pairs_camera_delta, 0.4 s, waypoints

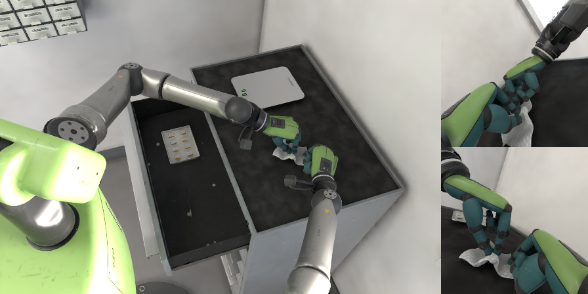R 262 24 1065, -14 -8 99, 37 -93 -2, 0, tips 21 44 80, 18 46 124, 6 43 74, -10 40 66, -22 38 60. L 215 10 1051, 36 58 73, -93 14 35, 0, tips 14 -38 125, 17 -52 126, 6 -45 63, -10 -43 56, -22 -41 51. Camera 1049, 0 -58 -81

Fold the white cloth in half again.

R: position x=+16 y=+3 z=-1 rotation rx=+0.0 ry=+0.1 rz=+0.0 thumb thumb_x=+0 thumb_y=+1 thumb_z=+0 index index_x=-1 index_y=+4 index_z=+1 middle middle_x=+0 middle_y=+0 middle_z=+0 ring ring_x=+0 ring_y=+0 ring_z=+0 little little_x=+0 little_y=+0 little_z=+0 | L: position x=+16 y=+7 z=+5 rotation rx=+1.2 ry=-6.8 rz=+4.9 thumb thumb_x=+2 thumb_y=-15 thumb_z=-5 index index_x=+2 index_y=+14 index_z=-5 middle middle_x=+0 middle_y=+0 middle_z=+0 ring ring_x=+0 ring_y=+0 ring_z=+0 little little_x=+1 little_y=+0 little_z=+0
